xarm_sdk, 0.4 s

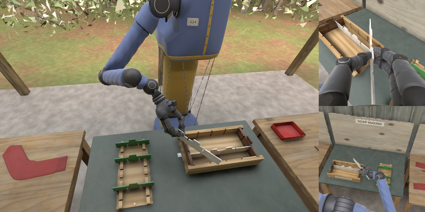R 681 -219 995, 62 48 -62, 64 -77 5, 0, tips 0 -10 176, 15 11 178, -15 11 177. Base. Camera 1087 -395 1605, -69 11 -71, 14 99 2
arm.set_servo_cartesian([680.6, -219.3, 995.2, 175.6, -51.4, 43.4])
arm.set_gripper_position(0)
arm.move_thumb(0.0, -10.0, 175.6)
arm.move_index(15.2, 10.5, 177.7)
arm.move_middle(-15.2, 10.9, 177.1)
base.move(0.0, 0.0, 0.0)

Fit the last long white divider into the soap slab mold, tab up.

arm.set_servo_cartesian([683.7, -155.8, 995.1, 176.2, -51.1, 60.7])
arm.move_thumb(0.0, 7.1, 167.1)
arm.move_index(15.2, -2.9, 171.8)
arm.move_middle(-15.2, -1.0, 171.9)
base.move(0.0, 0.1, 0.0)
